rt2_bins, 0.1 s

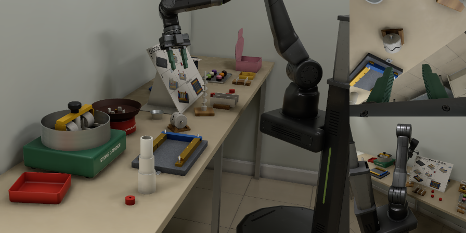R 307 454 223, -44 8 -90, -18 -98 0, 42. Base. Camera -1110 1602 639, 74 -59 -32, -62 -79 1

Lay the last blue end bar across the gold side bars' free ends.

0 128 128 128 128 128 128 157 142 107 128
